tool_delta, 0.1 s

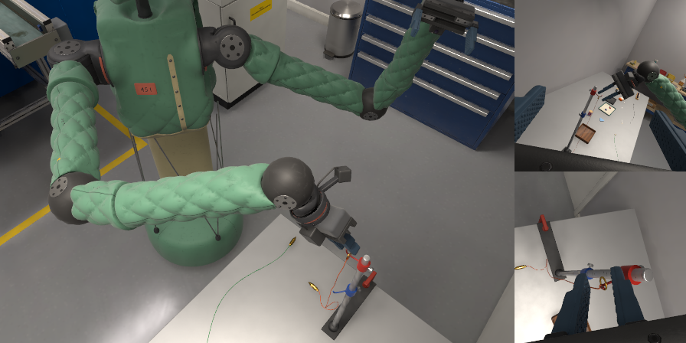R 171 690 358, 59 80 -14, 58 -53 -62, 23. L 396 487 744, -33 7 -94, -93 -17 32, 110. Camera 1925, -1 79 62, 100 1 0

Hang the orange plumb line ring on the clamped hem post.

R512502480500500500537 L500500500500500500500
